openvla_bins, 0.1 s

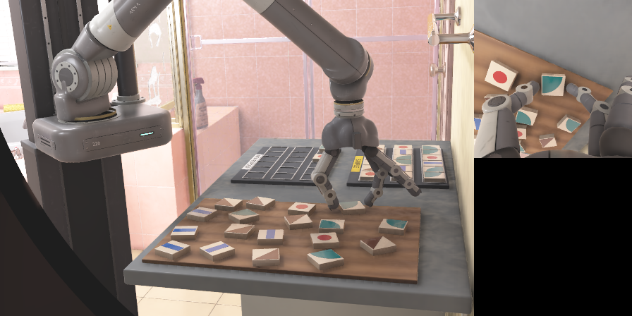R 238 82 1302, 8 96 27, 99 -9 6, 53, tips 0 -39 176, 30 125 157, 0 37 179, -30 125 157. Base. Camera 472, -6 -96 -26

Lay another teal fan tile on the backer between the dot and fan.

128 129 128 128 128 128 89 128 128 128 128 128 128 128 128 128 128 128 128 128 128 128
